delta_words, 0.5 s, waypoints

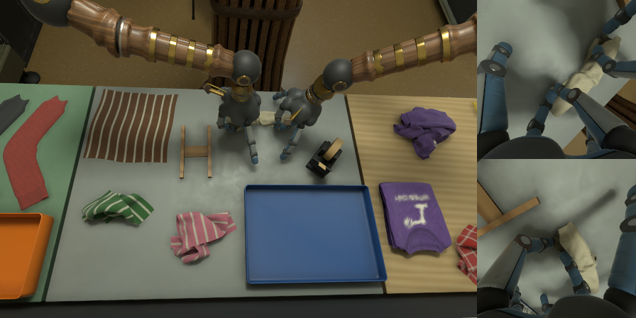R 50 771 435, 1 100 0, 93 -1 38, 25, tips 0 -23 179, 146 0 158, 0 22 179, -145 0 158. L 198 772 443, -34 94 0, -94 -34 -7, 0, tips 0 7 181, 116 0 177, 0 -12 180, -116 0 177. Base. Camera 800, 6 93 37, 100 -7 0

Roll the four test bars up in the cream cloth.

R left 1 down 12 away 2 tipaway 0t500500500i500500500m500500500r500500500 L right 0 tipright 1t500470480i500500500m500538471r500500500 B500499500
